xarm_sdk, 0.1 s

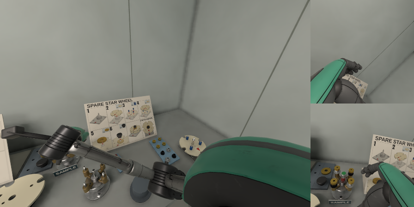R 551 -50 1038, 38 26 -89, 79 -59 16, 93, tips 15 -7 124, 24 101 126, 7 100 125, -10 40 66, -22 40 59. L 461 110 1292, -24 -97 1, -95 23 -19, 96, tips 15 12 123, 21 -106 124, 4 -106 125, -13 -107 122, -28 -104 102. Base. Head -46 22. Camera 98 -66 1387, 62 -67 -41, -71 -70 5
right.set_servo_cartesian([550.5, -49.9, 1038.1, 169.5, -25.6, 57.9])
right.set_gripper_position(821)
right.move_thumb(14.8, -7.2, 124.5)
right.move_index(24.1, 100.8, 125.6)
right.move_middle(6.6, 100.2, 125.3)
right.move_ring(-9.7, 39.8, 66.1)
right.move_little(-21.7, 39.5, 59.2)
left.set_servo_cartesian([460.6, 109.6, 1292.4, -86.3, -78.8, 162.4])
left.set_gripper_position(850)
left.move_thumb(15.1, 12.0, 123.1)
left.move_index(21.1, -105.6, 124.2)
left.move_middle(4.0, -106.2, 125.3)
left.move_ring(-12.6, -106.9, 121.5)
left.move_little(-28.1, -104.4, 102.2)
base.move(0.0, 0.0, 0.0)
head.move(-45.7, 21.6)

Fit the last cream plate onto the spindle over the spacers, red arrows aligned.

right.set_servo_cartesian([550.3, 15.6, 1023.4, 174.3, -24.6, 56.3])
right.set_gripper_position(818)
right.move_thumb(14.8, -7.3, 124.5)
right.move_middle(6.6, 100.3, 125.3)
right.move_little(-21.3, 39.6, 58.4)
left.set_servo_cartesian([460.7, 109.5, 1292.2, -86.4, -78.8, 162.5])
base.move(0.0, 0.1, 0.0)
